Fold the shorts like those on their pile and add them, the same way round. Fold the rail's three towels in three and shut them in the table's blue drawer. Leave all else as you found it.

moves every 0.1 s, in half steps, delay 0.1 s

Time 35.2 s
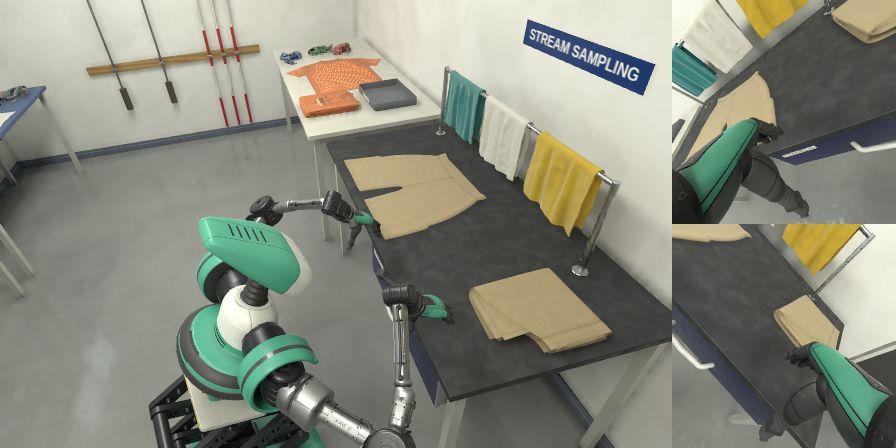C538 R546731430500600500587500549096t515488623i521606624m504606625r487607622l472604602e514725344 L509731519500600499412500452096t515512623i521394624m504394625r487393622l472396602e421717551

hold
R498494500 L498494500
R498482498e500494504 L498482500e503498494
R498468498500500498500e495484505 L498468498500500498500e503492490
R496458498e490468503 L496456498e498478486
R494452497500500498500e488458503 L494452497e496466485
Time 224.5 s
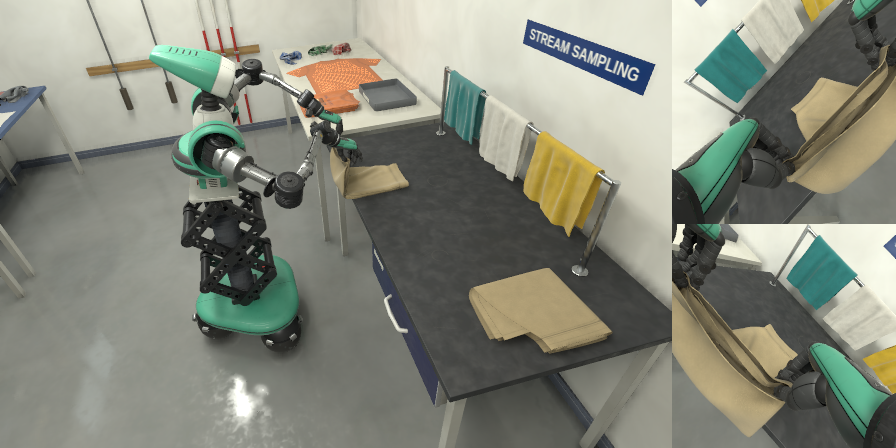C538 R498713627507600504586492550000t516540625i522553626m504549626r488547622l472583610e449681532 L485712681508600500400508504000t516463625i521449626m503454625r488453622l473451610e392649737

L500500504
hold
hold
hold
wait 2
B505500500
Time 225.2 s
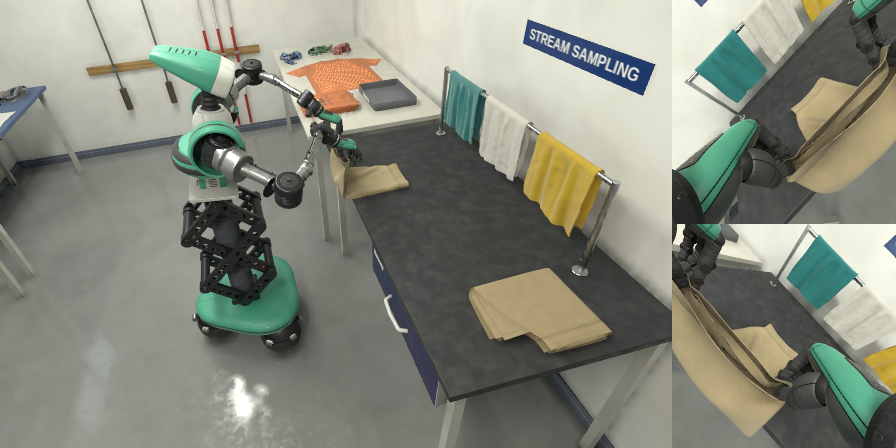C538 R498713627507600505586492550000t516540625i522553626m504549626r488547622l472583610e449681532 L485712681508600500400508504000t516463625i521449626m503454625r488453622l473451610e392649737

B514500500
B523500500
B527500499
B528500499
B524500500
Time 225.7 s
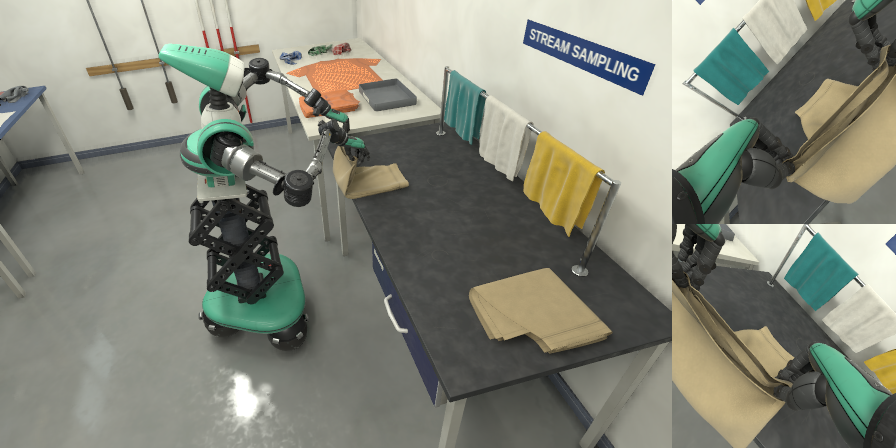C538 R508714630507600505586492550000t516540625i522553626m504549626r488547622l472583610e457681533 L495713683508600500400508504000t516463625i521449626m503454625r488453622l473451610e400649739

B516500500
hold
hold
hold
hold
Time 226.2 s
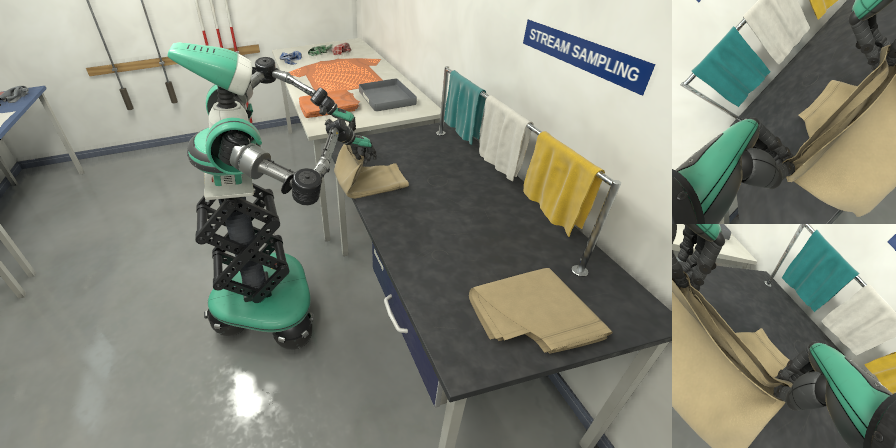C538 R512713631507600505586492550000t516540625i522553626m504549626r488547622l472583610e463681535 L500712684509600500400509504000t516463625i521449626m503454625r488453622l473451610e407649740

hold
hold
hold
hold
R498498500500500500500 L498498500 B501500500
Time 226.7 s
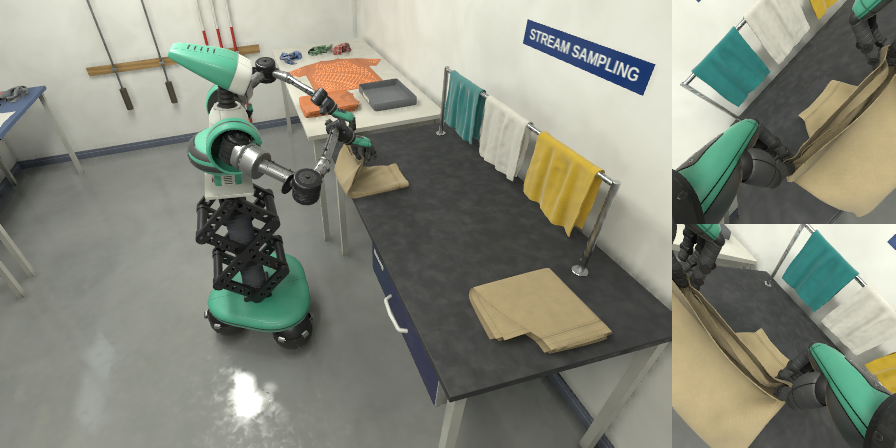C538 R513713631507600505586492550000t516540625i522553626m504549626r488547622l472583610e463681535 L500712684508600500400508504000t516463625i521449626m503454625r488453622l473451610e407649740

B507500500
B516500500
B524500500
B526500500
B523500499
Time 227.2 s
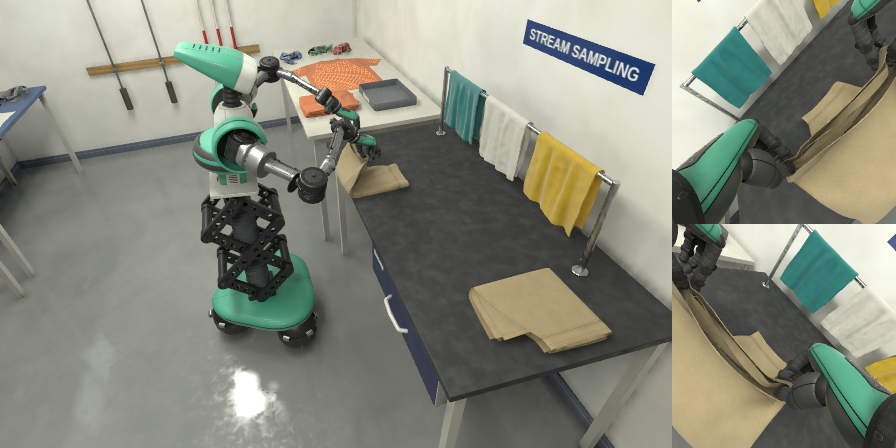C538 R519713633507600505586491550000t516540625i522553626m504549626r488547622l472583610e469681537 L507712686509600500400509504000t516463625i521449626m503454625r488453622l473451610e413649742

B515500499
hold
hold
hold
hold
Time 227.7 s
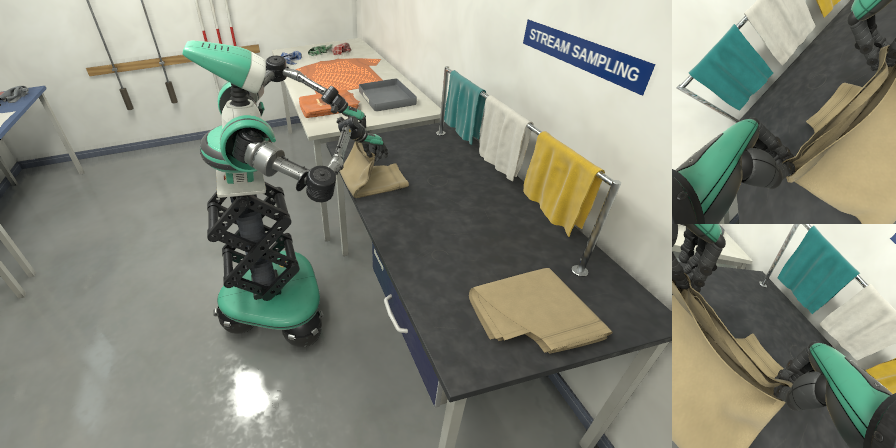C538 R524713634507600505586492550000t516540625i522553626m504549626r488547622l472583610e475681538 L512712687509600500400509504000t516463625i521449626m503454625r488453622l473451610e419649743

hold
hold
hold
hold
R498498500 L498498500
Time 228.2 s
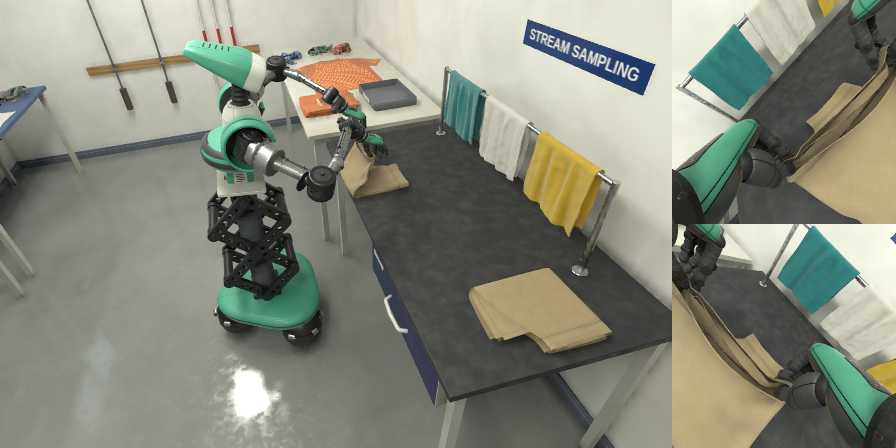C538 R525713634507600505586492550000t516540625i522553626m504549626r488547622l472583610e475681538 L512712687508600500400508504000t516463625i521449626m503454625r488453622l473451610e420649743

hold
hold
hold
hold
hold
hold
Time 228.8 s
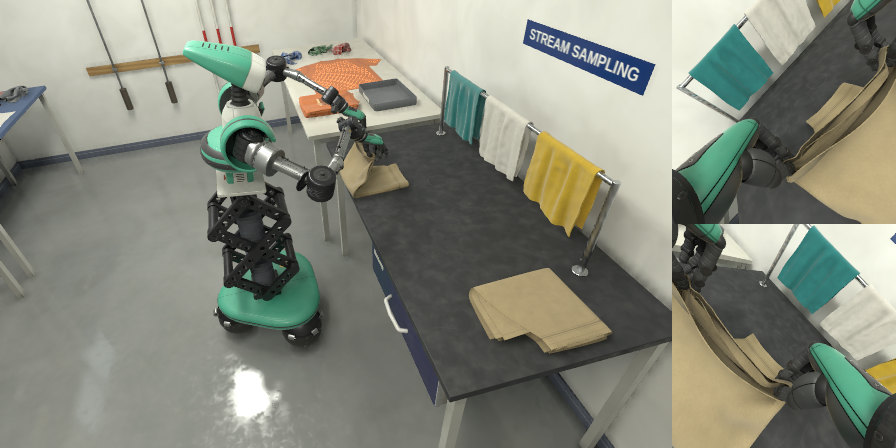C538 R525713634507600505586492550000t516540625i522553626m504549626r488547622l472583610e475681538 L512713687508600500400508504000t516463625i521449626m503454625r488453622l473451610e420649743

hold
R504508500500500504500 L506508501500500504500
R510516501499502510500 L510516503497498508500
R516522502496502514500 L516522504494498513500
R518526504496502514500 L520526504494496515500
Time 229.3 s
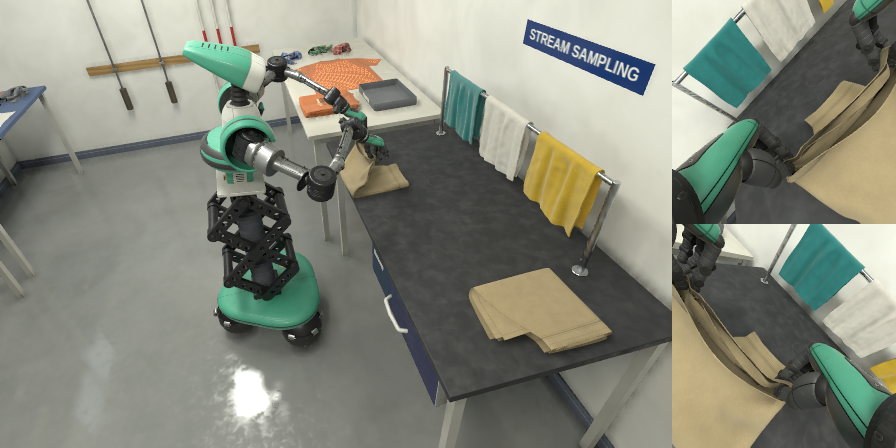C538 R526716634502600504587496549000t516540625i522553626m504549626r488547622l472583610e476682539 L513715687505600499400505503000t516463625i521449626m503454625r488453622l473451610e421650743

R520530502496504516500 L522530505496496518500
R522532503496504518500 L522534505496496518500
R524534505496504520500 L526536505494496519500
R524536505496504520500 L527538507494496519500
R526538505496504520500 L527538507494496519500
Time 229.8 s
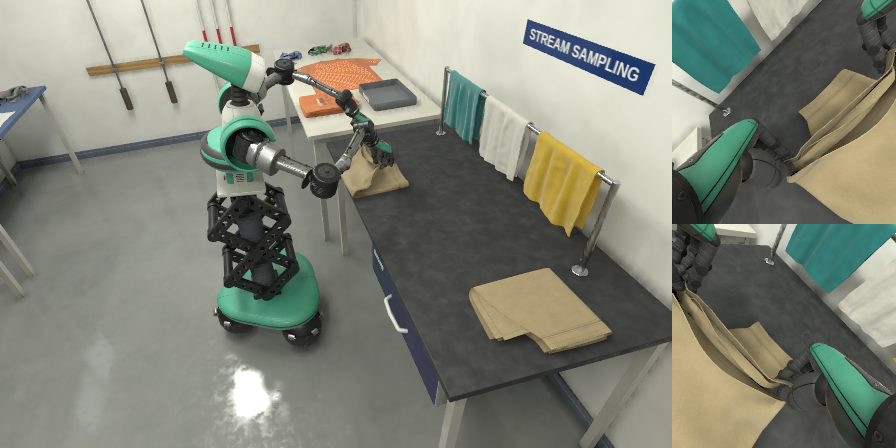C538 R531724635486599500588512546000t516540625i522553626m504549626r488547622l472583610e478684546 L519723688488599493401488500000t516463625i521449626m503454625r488453622l473451610e429652738

R526538505496504520500 L527538507494496519500
R526538505496504520500 L527538507496496520500
R526536505496504520500 L528538505496496518500e541522463
R526534505496502518500 L526536505496496518500e539522460
R524532505496502516500 L525534507496498516500e535524460
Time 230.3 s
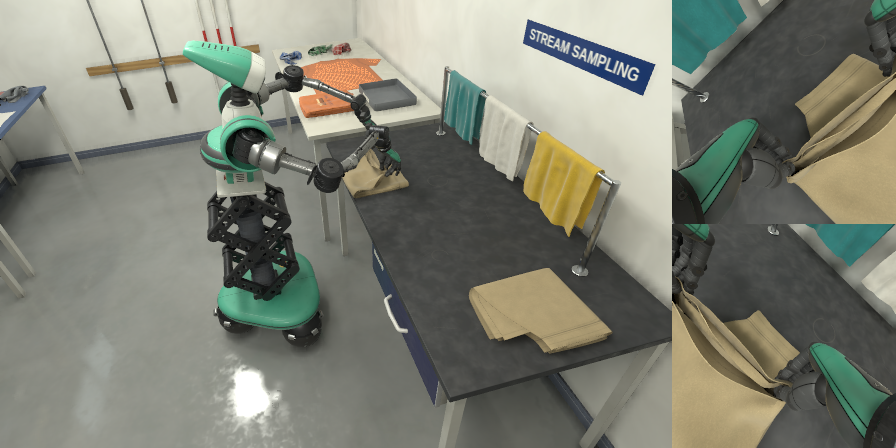C538 R537734637468595497585530542000t516540625i522553626m504549626r488547622l472583610e481685557 L526734689471595488405470497000t516463625i521449626m503454625r488453622l473451610e439658729

R522530505496502516500 L523530507496498514500
R520526504496502514500 L522528505496498514500
R518522504497502512500 L518524504497498512500
R514518504499502508500 L514520504497498508500
R508510501500502504500 L508510503500498504500
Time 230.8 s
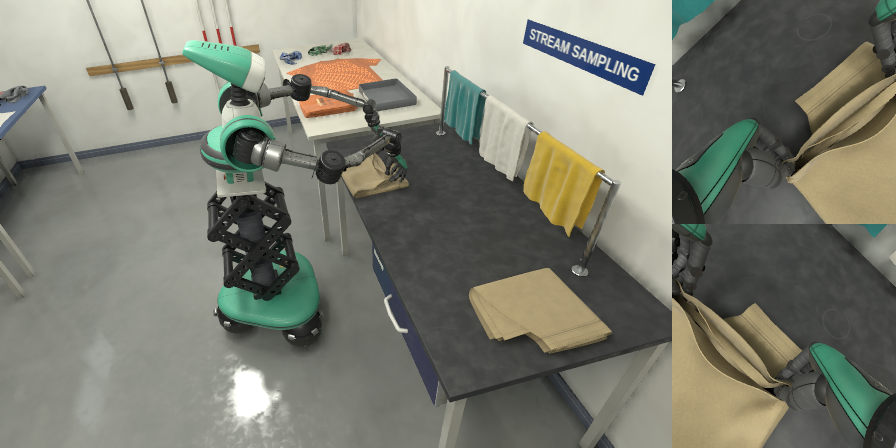C538 R542741638456590495581542540000t516540625i522553626m504549626r488547622l472583610e482685570 L531741690459590483409458497000t516463625i521449626m504454625r488453622l473451610e448665719

R502502500
hold
hold
R500500500
hold
hold
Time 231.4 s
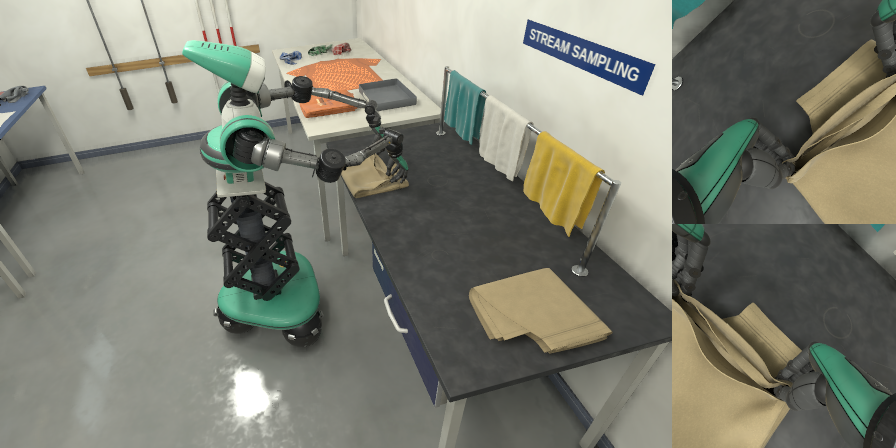C538 R542742638455589495581543539000t516540625i522553626m504549626r488547622l472583610e482684572 L531742691458589483410457496000t516463625i521449626m503454625r488453622l473451610e449666716

L502498500
hold
hold
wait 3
R504500500 L504502500
R508502501 L506504503
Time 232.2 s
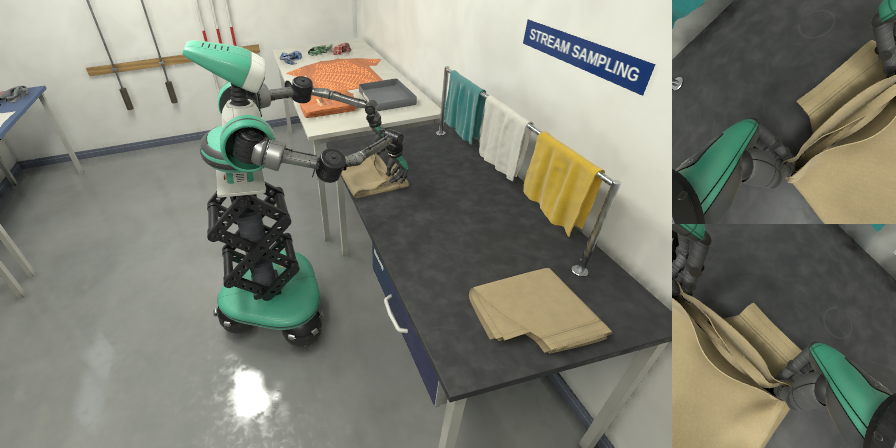C538 R543742638455589495581543539000t516540625i522553626m504549626r488547622l472583610e482684572 L532742691458589483410457496000t516463625i521449626m503454625r488453622l473451610e449666716

R512504503 L510506503
R514504504 L512506503
R514504504 L514508504
R514504504 L512508503500502502500
R512504503 L510506503
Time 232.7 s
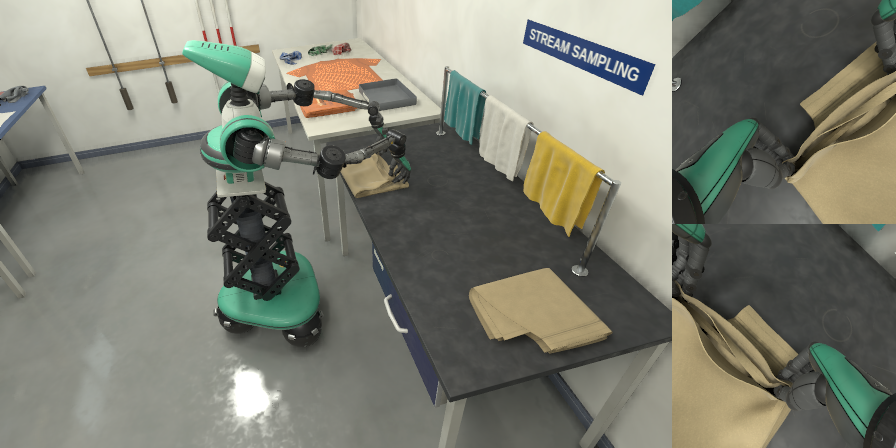C538 R546743639455589495581543539000t516540625i522553626m504549626r488547622l472583610e483683577 L535744691458589483410457497000t516463625i521449626m503454625r488453622l473451610e451669712

R510502503 L508506503500500500500
R506500501
L502500500
hold
hold
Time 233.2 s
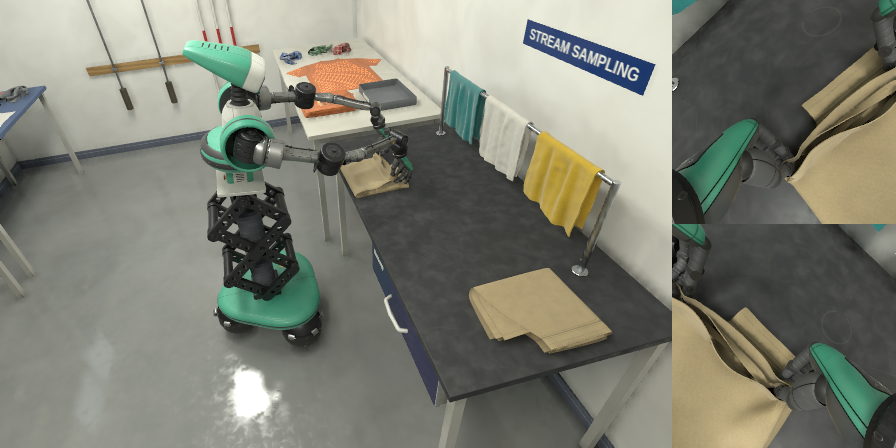C538 R547744639455589495581543539000t516540625i522553626m504549626r488547622l472583610e483682580 L536745692458589483410456497000t516463625i521449626m503454625r488453622l473451610e453671708

hold
hold
R502500500
hold
R502498500
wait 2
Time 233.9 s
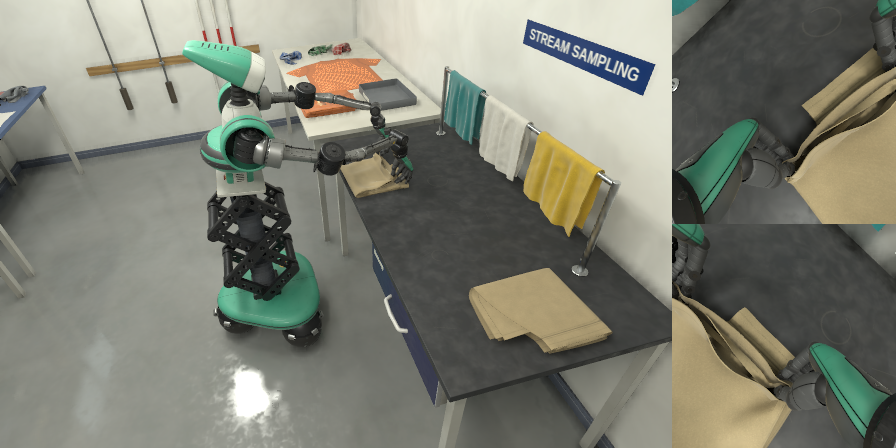C538 R548744639455589495581543539000t516540625i522553626m504549626r488547622l472583610e483682581 L536745692458589483410457497000t516463625i521449626m503454625r488453622l473451610e453671708

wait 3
Rt505537479i497477489m501489493r499502500l500498500 Lt505462480i498521490m502508495r500498500l499498500
Rt502519491i499493497m500500497r499508501l500493500 Lt502479491i499505498m501497498r499492500l499493501
Rt500497499i499507499m499510499r500515500l500488500 Lt500501498i500491499m501487500r500485500l498485501
Rt499488500i499512500m499511498r500518501l500488499 Lt499509500i500487500m501484501r500482501l500486500
Rt499485501i499513499m500514499r500511500 Lt499514501i500486499m501484501r500489500
Ri500507499m500509500l500497500 Lt499510501i500491499m500491500l501494499
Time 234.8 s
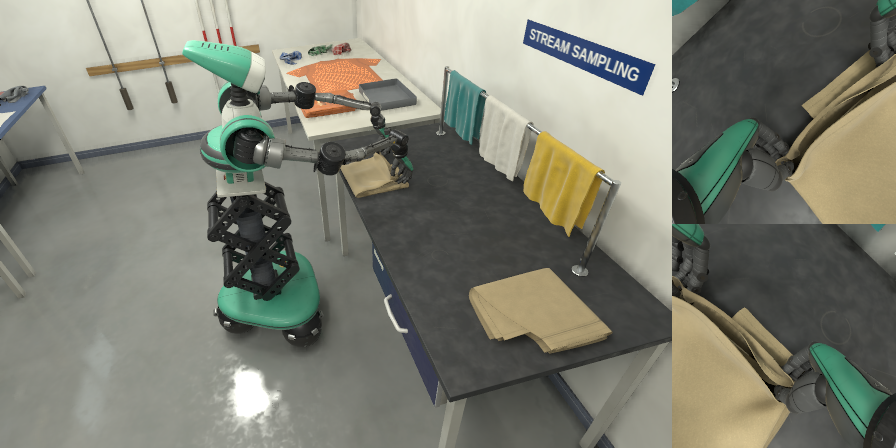C538 R548744639455589495581543539006t516537624i521560626m504557625r487561622l472571609e483682581 L536745692458589483410457497006t515463623i521442625m504442625r487439622l471438610e453671708

Rt500496500i500501499m500504501r500501499 Lt500503501i500498500m500497500
Rt500501500i500498500
Rt500501500 Lt500499500m500501500
Li500501500
hold
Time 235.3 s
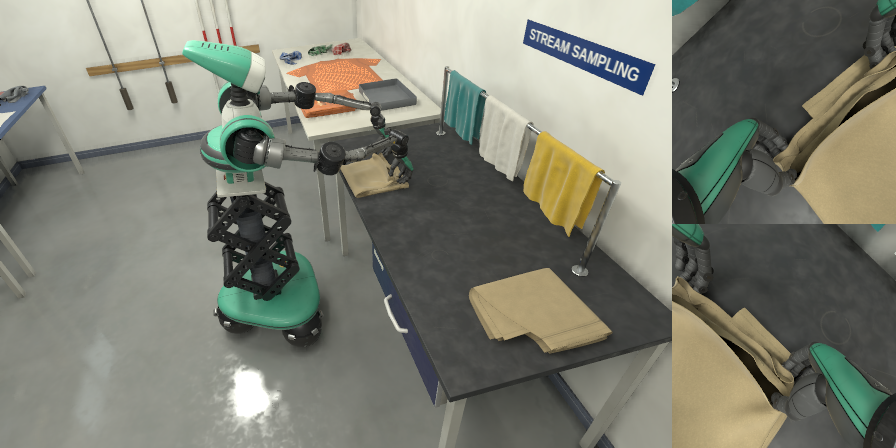C538 R548744639455589495581543539022t515528624i521565626m504566625r487566621l472568609e483682581 L536745692458589483410457497022t515471624i521434626m504434625r487434622l472432609e453671708

hold
R502498500502500498500 L504498502500500498500
R506494501503500494500 L508494503501500494500
R510492501503500492500 L512492503501498490500
R512490501503500490500 L512490503501498490500
R512488503505502491500 L512490503501498488500
R512486503505502489500 L512488503502498486500
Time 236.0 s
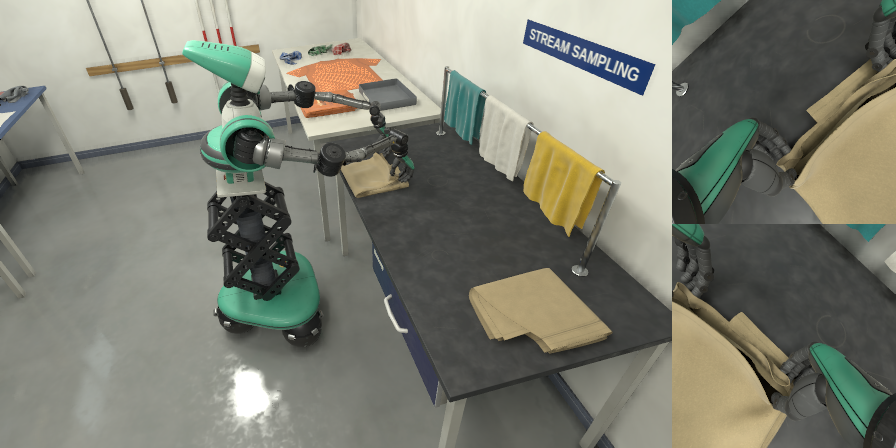C538 R550743640460591497583538540022t515528624i521565626m504566625r487566621l472568609e483682579 L538744692463591483408462496022t515471624i521434626m504434625r487434622l472432609e452670710

R512486501506502487500 L512484503502498486500
R510484501506500487500 L512482503502498486500
R510482501504500486500 L510480503502500486500
R508480503504498486500 L508480503504502486500
R508478501502498486500 L506478503504504486500
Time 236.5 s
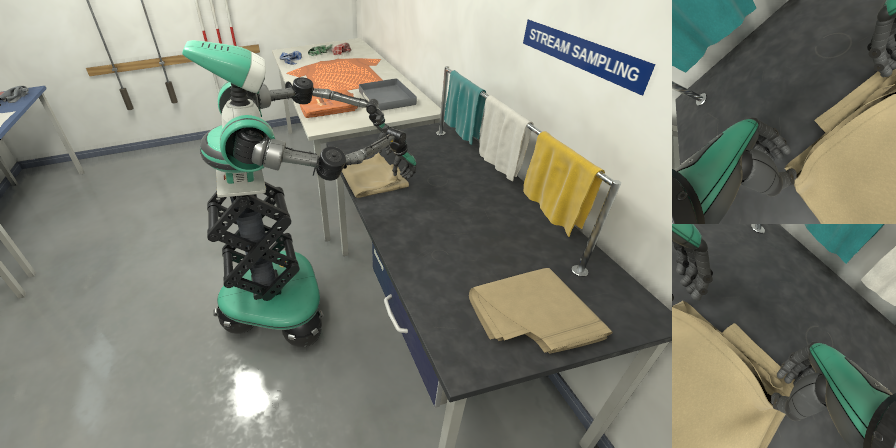C538 R554739641470595502587526541022t515528624i521565626m504566625r487566621l472568609e483683573 L542740693475595485404473494022t515471624i521434626m504434625r487434622l472432609e450667715

R506478501502498486500e503494474 L506476501504504486500e490478519
R506476501504498486500 L506476501504502486500
R504476500504496486500 L504476502504502486500
R504476498503496488500 L502476502503502488500
R502478500501498490500 L500478502503502490500
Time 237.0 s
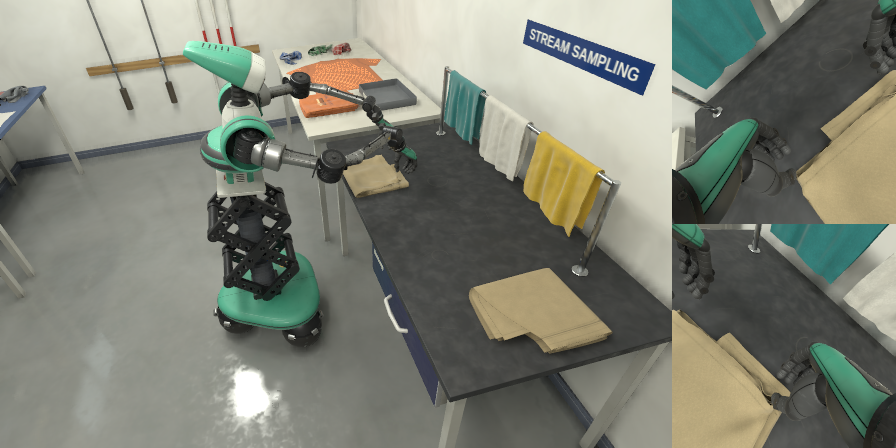C538 R556733641483598504589514544022t515528624i521565626m504566625r487566621l472568609e483682567 L544734694486598489401486496022t515471624i521434626m504434625r487434622l472432609e447662721

R502482500501500490500 L500482500503502492500
R502484500501498492500 L500484500503502492500
L500490500
hold
hold
